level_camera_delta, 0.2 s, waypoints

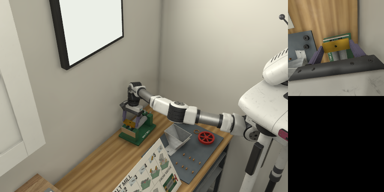R -68 1286 1384, -14 97 -22, -84 0 54, 80. Base. Camera 1432, 1 62 79, 100 -1 0

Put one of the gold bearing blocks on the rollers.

R500511500500500500490 B500500500
